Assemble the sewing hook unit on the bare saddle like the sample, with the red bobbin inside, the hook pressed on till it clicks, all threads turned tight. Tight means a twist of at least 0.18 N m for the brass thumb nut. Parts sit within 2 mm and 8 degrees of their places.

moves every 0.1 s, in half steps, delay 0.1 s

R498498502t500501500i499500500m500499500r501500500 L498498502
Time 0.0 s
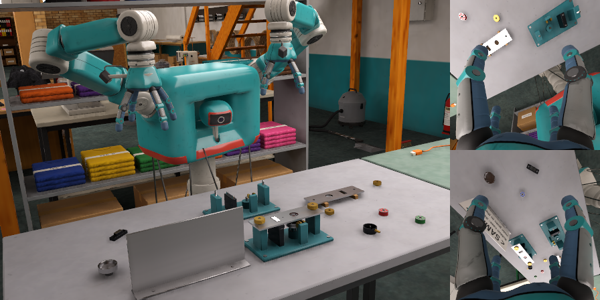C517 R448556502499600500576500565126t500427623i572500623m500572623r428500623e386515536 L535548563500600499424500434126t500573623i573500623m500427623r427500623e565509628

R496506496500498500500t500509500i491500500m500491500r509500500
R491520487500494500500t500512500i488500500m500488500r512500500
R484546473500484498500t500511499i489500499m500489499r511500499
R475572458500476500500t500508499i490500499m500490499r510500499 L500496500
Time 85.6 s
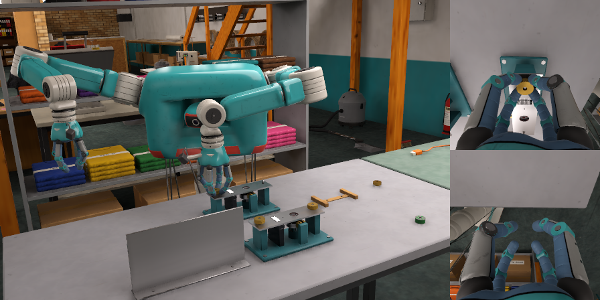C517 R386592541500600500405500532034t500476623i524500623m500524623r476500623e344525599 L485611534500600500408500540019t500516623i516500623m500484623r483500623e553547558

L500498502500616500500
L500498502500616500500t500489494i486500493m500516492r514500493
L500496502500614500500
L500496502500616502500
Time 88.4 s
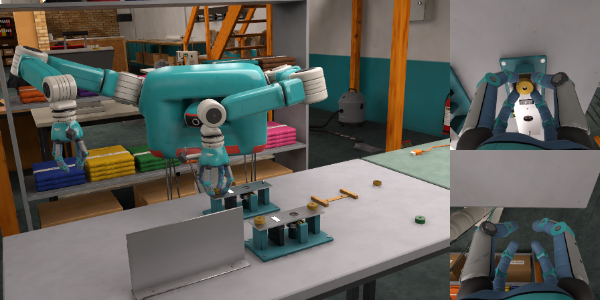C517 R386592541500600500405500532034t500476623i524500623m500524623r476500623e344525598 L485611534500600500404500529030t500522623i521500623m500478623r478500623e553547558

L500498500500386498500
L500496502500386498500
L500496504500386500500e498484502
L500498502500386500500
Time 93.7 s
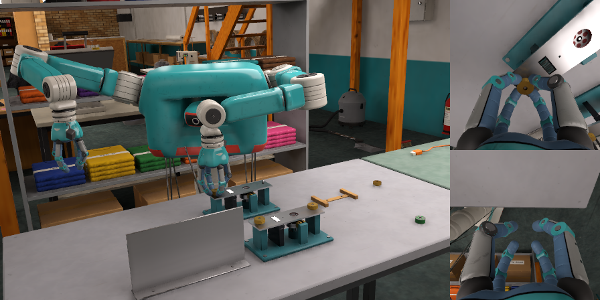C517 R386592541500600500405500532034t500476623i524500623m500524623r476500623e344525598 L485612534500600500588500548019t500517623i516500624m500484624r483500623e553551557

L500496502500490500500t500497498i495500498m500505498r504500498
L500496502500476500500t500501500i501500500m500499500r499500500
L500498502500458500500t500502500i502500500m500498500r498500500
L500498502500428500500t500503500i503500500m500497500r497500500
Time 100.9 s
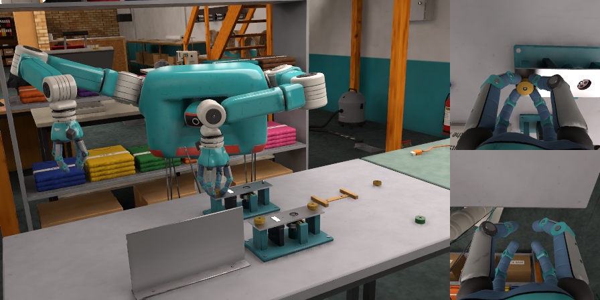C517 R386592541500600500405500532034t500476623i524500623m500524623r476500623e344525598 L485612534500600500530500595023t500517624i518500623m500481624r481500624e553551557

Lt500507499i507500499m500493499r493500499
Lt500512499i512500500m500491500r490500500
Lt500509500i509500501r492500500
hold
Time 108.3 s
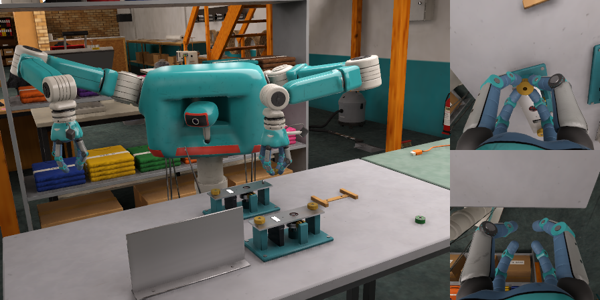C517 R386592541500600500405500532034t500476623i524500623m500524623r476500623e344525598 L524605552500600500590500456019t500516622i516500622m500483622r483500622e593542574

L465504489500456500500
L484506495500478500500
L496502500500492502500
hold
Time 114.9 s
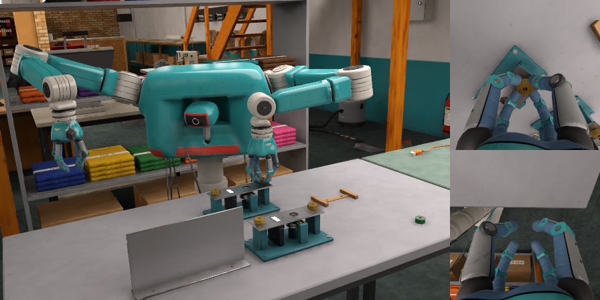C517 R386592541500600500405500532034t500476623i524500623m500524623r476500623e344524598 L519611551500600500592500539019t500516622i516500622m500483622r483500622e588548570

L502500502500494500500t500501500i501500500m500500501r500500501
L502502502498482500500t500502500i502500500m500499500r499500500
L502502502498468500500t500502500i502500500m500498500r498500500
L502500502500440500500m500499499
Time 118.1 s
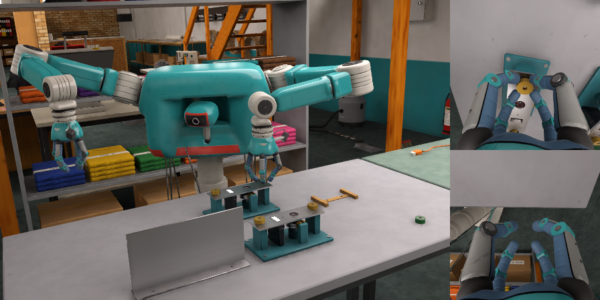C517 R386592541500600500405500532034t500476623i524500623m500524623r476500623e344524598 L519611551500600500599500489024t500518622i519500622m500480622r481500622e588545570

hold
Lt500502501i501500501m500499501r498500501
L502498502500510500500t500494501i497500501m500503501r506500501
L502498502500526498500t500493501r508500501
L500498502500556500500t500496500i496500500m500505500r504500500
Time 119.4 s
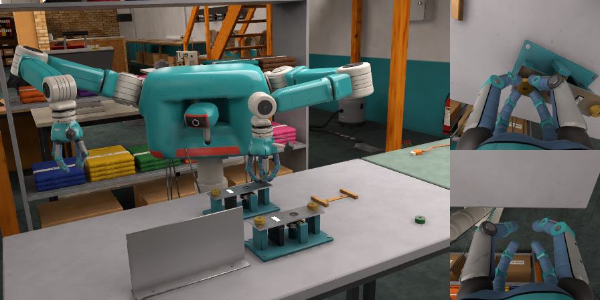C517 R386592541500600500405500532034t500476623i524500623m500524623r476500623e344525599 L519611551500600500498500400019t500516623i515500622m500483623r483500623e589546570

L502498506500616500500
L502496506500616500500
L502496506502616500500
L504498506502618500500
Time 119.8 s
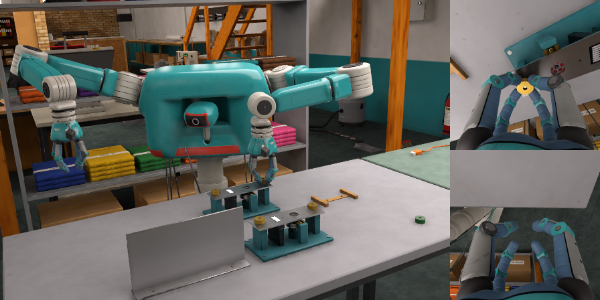C517 R386592541500600500405500532034t500476623i524500623m500524623r476500623e344524598 L519611551500600500416500446019t500516623i516500622m500483623r483500623e588547570

L504498506500616500500
L504496504500616500500e500498500
L504498504500616500500
L504498504500616500500
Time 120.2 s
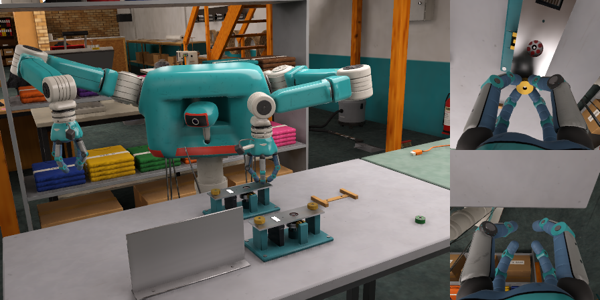C517 R385592541500600500405500532034t500476623i524500623m500524623r476500623e344524598 L519611551500600500402500519019t500516623i516500622m500483623r483500623e588548570

L504496504500616500500
L504498502502616500500i480501489r520501489
L504498502500616500500i480501489r520501489
L504498502500616500500i480501489r520501489
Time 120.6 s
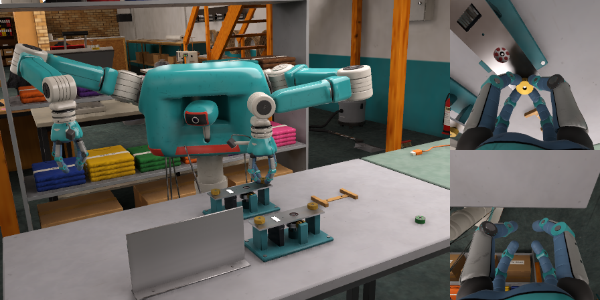C517 R386592541500600500405500532034t500476623i524500623m500524623r476500623e344523598 L519611551500600500451500587019t500515623i516500622m500483623r484500623e589548570

L504498502500616500500i480501490r521501489e502498500
L504498502500616500500i480502489r520502489
L504498502500616500500i480502489r521502489
L502498502500616500500i480502489r521502488
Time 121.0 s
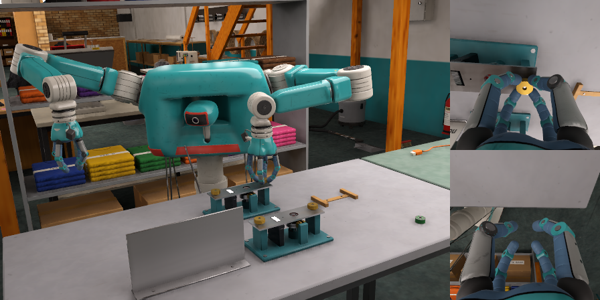C517 R386592541500600500405500532034t500476623i524500623m500524623r476500623e344524598 L519611551500600500535500594019t500515623i516500623m500483623r483500623e589548570

L502498502500614500500i480502489r521502488
L502498502500586500500i480502489r521502488
L502498502500540500500t500490495i486502494m500514494r515502493
Lt500488494i484502492m500516492r517502491
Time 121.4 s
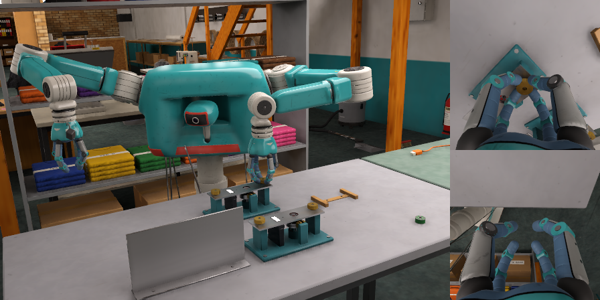C517 R386592541500600500405500532034t500476623i524500623m500524623r476500623e344524598 L519611551500600500591500542019t500515623i516500622m500483623r483500623e589549570

Lt500487493i482502491m500518491r519502490
Lt500486493i481502490m500520490r520502489
L500498502500498500500t500493497i491501496m500510496r510501496
L500498502500494500500t500501500i501500500m500499500r500500501
L502498502500482500500t500502500i502500500m500498500r498500500
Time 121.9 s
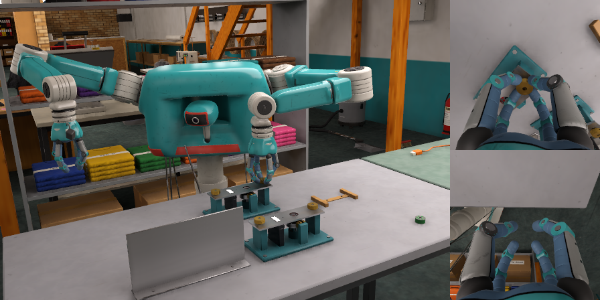C517 R386592541500600500405500532034t500476623i524500623m500524623r476500623e344524598 L519611551500600500592500539020t500515623i516500623m500482623r483500623e589549570

L502498502500466500500t500503500i503500500m500497500r497500500e500494500
L500498500500440500500t500503500i503500500m500497500r497500499
L500496500500410500500t500503500
L500498502500392498500i502500500
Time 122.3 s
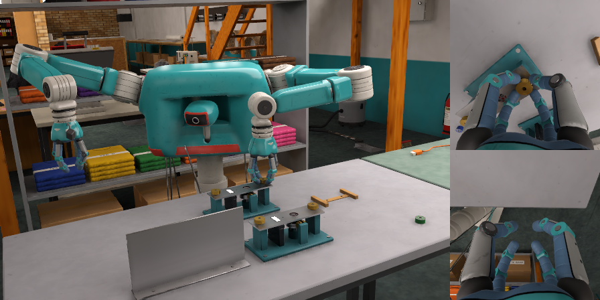C517 R386592541500600500405500532034t500476623i524500623m500524623r476500623e344524598 L520611551500600500579500562026t500518623i519500623m500479623r480500623e589548570

L500498502500386498500m500500499
Re502500500 L500498502500384500500t500501500i501500500m500501500e500494500
L500496502500386500500t500501500i501500500
L500496502500386498500t500501500
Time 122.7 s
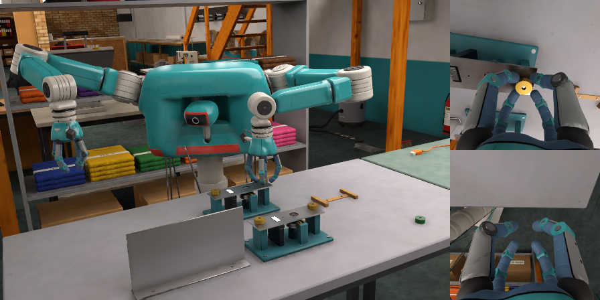C517 R386592541500600500405500532034t500476623i524500623m500524623r476500623e345524598 L520611551500600500507500600029t500520623i521500623m500478623r479500623e589548570

L500496500498386498500t500501500
L500498500498386500500
L500498502500384500500
L500496502500386500500e498496500
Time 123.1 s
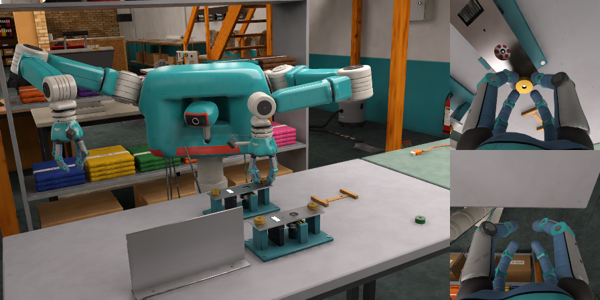C517 R386592541500600500405500532034t500476623i524500623m500524623r476500623e345524598 L520611551500600500429500571029t500521623i521500623m500478623r478500623e589548570

L500496502500386498500
L500498502500386498500
L500498502500384500500e498498500
Re498506500 L500498500498384500500
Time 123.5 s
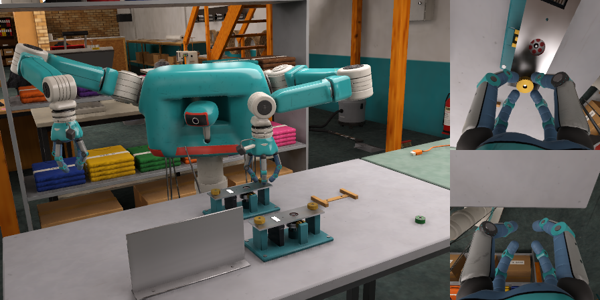C517 R386592541500600500405500532034t500476623i524500623m500524623r476500623e345523598 L520611551500600501400500493030t500522623i521500623m500478623r478500623e589548570

L500498502498386500500
L500498502500386498500e500494500
L500496502500386498500
L500496502500386500500
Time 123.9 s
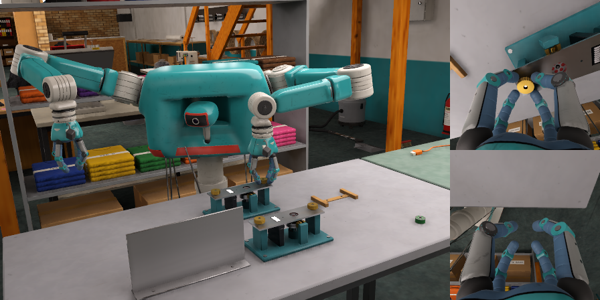C517 R386592541500600500405500532034t500476623i524500623m500524623r476500623e344524598 L519611551500600500441500420030t500522623i521500623m500478623r478500623e589547570

L500496502500386500500
L502498502500386498500
L500498502500386498500e500492500
L500498502500384500500
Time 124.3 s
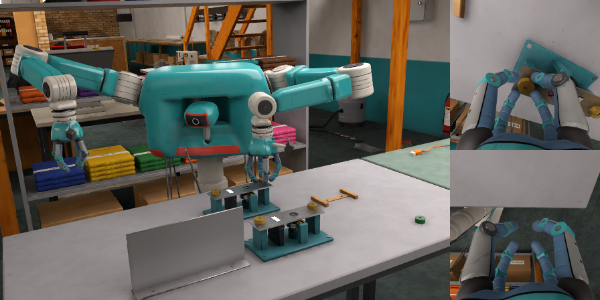C517 R386592541500600500405500532034t500476623i524500623m500524623r476500623e344524598 L520611551500600500522500402030t500522623i521500623m500478623r478500623e589547570

L500496500500384500500
L500498502500384498500
L500498502500386498500
L500498502500416500500
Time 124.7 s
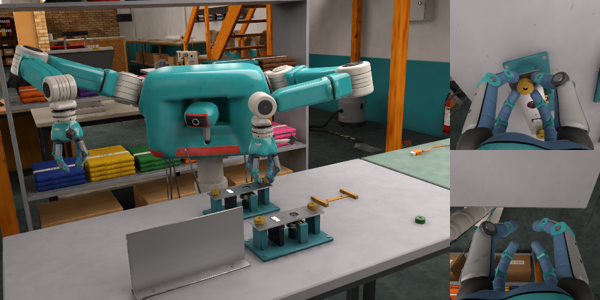C517 R386592541500600500405500532034t500476623i524500623m500524623r476500623e344525598 L520611551500600500589500454030t500522623i521500623m500479623r478500623e588546570

L500498500500462500500
L500498502500490500500
hold
Li499500500m500501500r501500500
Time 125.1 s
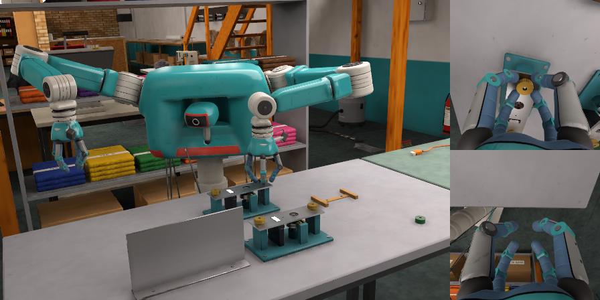C517 R386592541500600500405500532034t500476623i524500623m500524623r476500623e344525598 L520611551500600500600500490030t500522623i521500623m500479623r478500623e588546570

L502496500500510500500t500491500i495500500m500506500r505500500
L502496500500526500500
L500498502500556500500t500495500i495500500m500506500r505500500
L500498502500590500500t500501500i495500500m500501499r500500499e502498500
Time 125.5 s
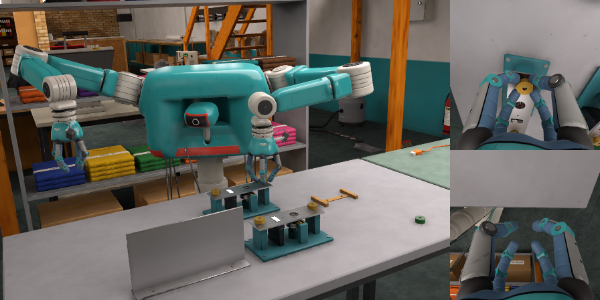C517 R386592541500600500405500532034t500476623i524500623m500524623r476500623e344525598 L520611551500600500597500476022t500516624i518500623m500480624r481500624e589546570

L500498502500610502500t500498499i498500499m500505498r503500499
L500498502500614502500t500491496i491500495m500513494r511500495
L500498502500616500500t500486493i485500491m500519490r519500491
L500498504498616500500t500484491i482500489m500522488r522500488
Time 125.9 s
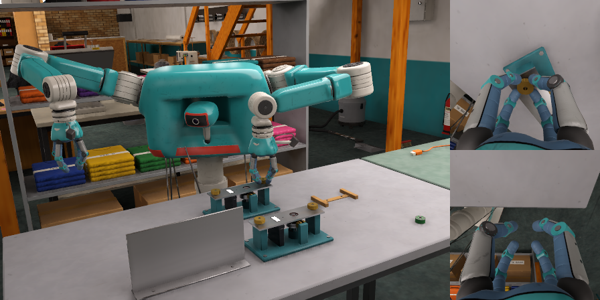C517 R386592541500600500405500532034t500476623i524500623m500524623r476500623e344524598 L520611551500600500559500419021t500516624i516500623m500482624r481500623e589546570

L500498504500616502500t500483491i482500490m500523488r523500488e498500500
L500498504500616502500m500522488r522500488
L500496504500616500500t500484491
L502496506500616500500
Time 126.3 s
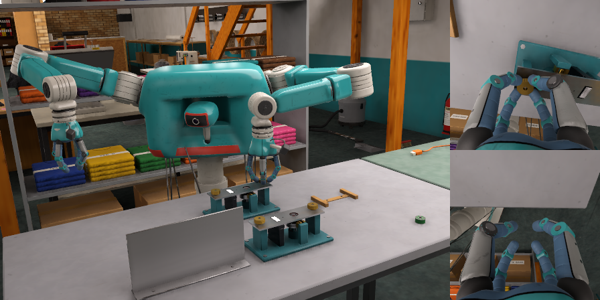C517 R386592541500600500405500532034t500476623i524500623m500524623r476500623e344524598 L519611551500600500477500403019t500515623i515500622m500483623r482500623e589547570

L502498506500616500500
L502498506500616500500e498496500
L502498506502616500500
L504498506502616500500
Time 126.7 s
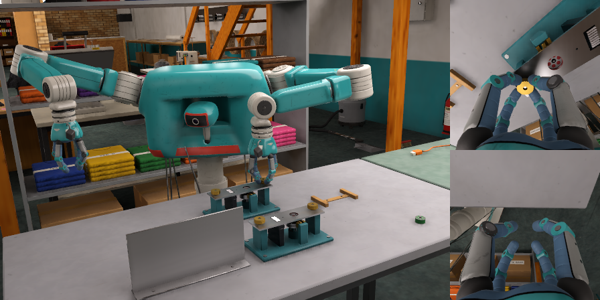C517 R386592541500600500405500532034t500476623i524500623m500524623r476500623e344524598 L519611551500600500411500455019t500516623i515500622m500483623r483500623e589547570

L504498506500616500500
L504498506500616500500i481501490m499521489r521501489
L504498504500618500500i481501490m499521489r521501489
L504498504500616500500i481501489m499521488r520501488
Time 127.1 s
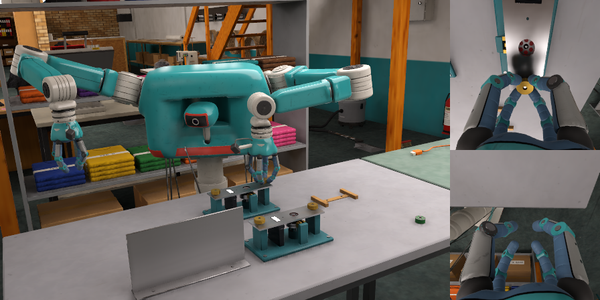C517 R386592541500600500405500532034t500476623i524500623m500524623r476500623e344525598 L519611551500600500408500539019t500515623i516500622m500483623r483500623e588548570

L506498504500616500500i481502489m499521488r520502488e504498502
L506498502500616500500i481502489m499521488r520502488
L504498502500616500500i480502489m499521488r520502489
L504498502500614500500i480502489m499521488r520502489
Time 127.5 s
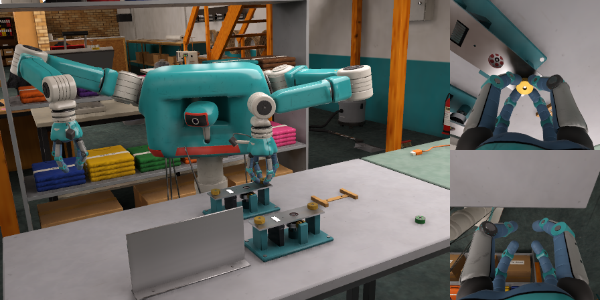C517 R385592541500600500405500532034t500476623i524500623m500524623r476500623e344524598 L519611551500600500471500596019t500515623i516500623m500483623r483500622e589548570

L504498502500616500500i481502489m499522488r520502489
L504498502500616500500i481502489m499522488r520502489e500494502
L504498502500616500500i481502489m499522488r520502489
L502498500500616500500i481502489m499522488r520502489
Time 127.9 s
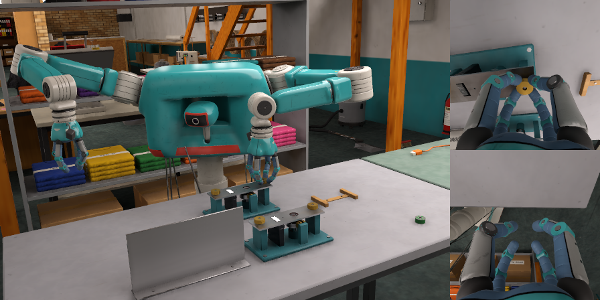C517 R386592541500600500405500532034t500476623i524500623m500524623r476500623e344524598 L519611551500600500563500578019t500515623i516500622m500483623r483500623e589548570

L502498500500586500500i481502489m499522488r520502489
L502498502500540500500i481502490m499522489r520502489
Lt500488495i487502494m499516493r514502493
Li487502494m499516493r515502493
